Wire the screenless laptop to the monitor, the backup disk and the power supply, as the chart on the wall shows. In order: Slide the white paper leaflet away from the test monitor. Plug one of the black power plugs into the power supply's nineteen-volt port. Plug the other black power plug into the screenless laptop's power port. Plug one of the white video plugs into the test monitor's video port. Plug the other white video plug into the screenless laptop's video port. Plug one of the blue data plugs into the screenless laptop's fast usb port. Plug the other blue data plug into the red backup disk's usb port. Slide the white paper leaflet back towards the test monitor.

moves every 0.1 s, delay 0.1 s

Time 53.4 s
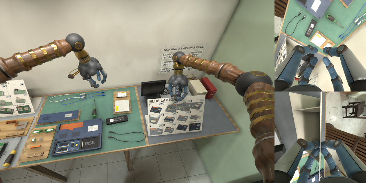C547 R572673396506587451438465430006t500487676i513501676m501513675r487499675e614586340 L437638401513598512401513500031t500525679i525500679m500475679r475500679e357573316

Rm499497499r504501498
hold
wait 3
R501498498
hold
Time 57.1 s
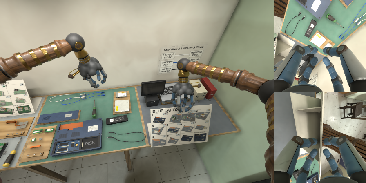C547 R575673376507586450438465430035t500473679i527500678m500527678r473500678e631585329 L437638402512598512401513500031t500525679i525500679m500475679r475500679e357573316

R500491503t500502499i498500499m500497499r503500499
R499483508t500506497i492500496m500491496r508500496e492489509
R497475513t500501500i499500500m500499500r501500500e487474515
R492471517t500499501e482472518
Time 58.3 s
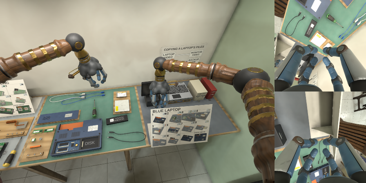C547 R535676384505594467433479429031t500475679i525500679m500525679r475500679e611583342 L438638401512598512401513500031t500525679i525500679m500475679r475500679e358573316

R440528492509504501500e463520511
R442528487509503501500e464519509
R444528478509503501500e468518506
R447527471508503501500e469519504
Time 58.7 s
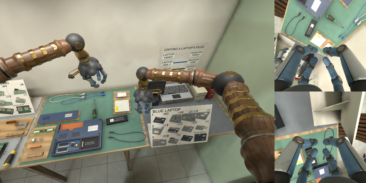C547 R509689381504598478430487430031t500475679i525500679m500525679r475500679e596591346 L438638401513598512401513500031t500525679i525500679m500475679r475500679e358573316

R448526467507502501500e468518503
R449527466507502501500e465518502
R449527466507502502500e462519501
R449526466507502502500e460520499
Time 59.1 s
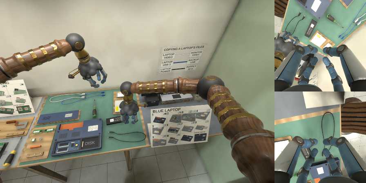C547 R485701368503599488427494431031t500475679i525500679m500525679r475500679e581598348 L438638401513598512401513500031t500525679i525500679m500475679r475500679e358573316

R449526465507503501500e456521497
R451525467506503501500e455520495
R459521472505502502500e461517494
R470516479504501502500e471512494
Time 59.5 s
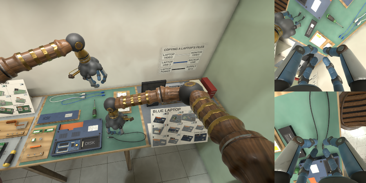C547 R464713354501600497425499434031t500475679i525500679m500525679r475500679e563606347 L438638402513598512401513500031t500525679i525500679m500475679r475500679e358573316

R485508488
hold
R502499500501500501500
hold
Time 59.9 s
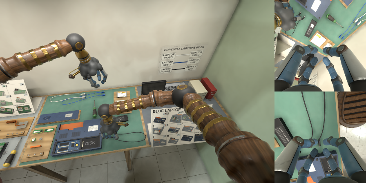C547 R458716350500600500425500434031t500475679i525500679m500525679r475500679e555610345 L438639402513598512401513500031t500525679i525500679m500475679r475500679e359573316

hold
R499507499500503500500
R498515499500506500500
R497523500500509500500
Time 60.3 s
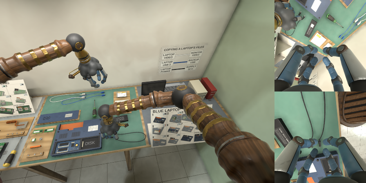C547 R457718350500600500423500437031t500475679i525500679m500525679r475500679e555610345 L438639402513598512401513500031t500525679i525500679m500475679r475500679e358573316

R497526501500510500500
R498524500500508500500
R499517500501505501500
R500512499e495505497
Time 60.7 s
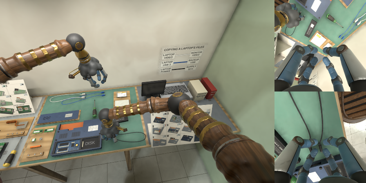C547 R456729351501600499415500447031t500475679i525500679m500525679r475500679e551618341 L438639402513598512401513500031t500525679i525500679m500475679r475500679e358573316

R502510499
R501508499
R501506498500500500500
R501506498
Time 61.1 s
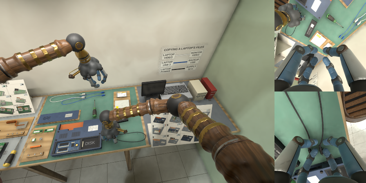C547 R455732351500600500415500448030t500475678i525500678m500525678r475500678e550619340 L438638402513598512401513500031t500525679i525500679m500475679r475500679e358573316

Ri500500501
Rt500500501
hold
Ri500499501r499500501
R501503498t500499501
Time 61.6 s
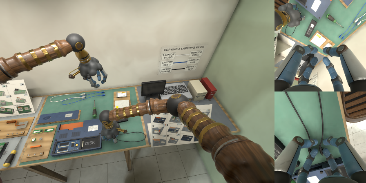C547 R455732351501600500415500448030t500475679i525501679m500525678r475500678e550619341 L438639402513598512401513500031t500525679i525500679m500475679r475500679e358573317

R501501498m500501501
hold
Ri501499500
Rt500499500
hold
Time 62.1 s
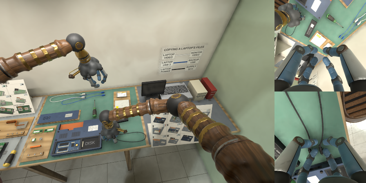C547 R456732351500600500415500448031t500475679i525500679m500525679r475500679e550619340 L438639402513598512401513500031t500525679i525500679m500475679r475500679e358573316

hold
R503501498
R504501498r498500500
R504501499r499500500
Ri500501500
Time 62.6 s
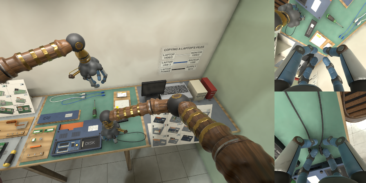C547 R456732351500600500415500448031t500475679i525499679m500525679r475500679e551619340 L438639402513598512401513500031t500525679i525500679m500475679r475500679e359573316

hold
Rm500500499r501500500
Rt500502500i497500500m501496500r503500500
Rt500508500i491500500m500491500r508500500
Rt500512500i488499500m500488500r512500500
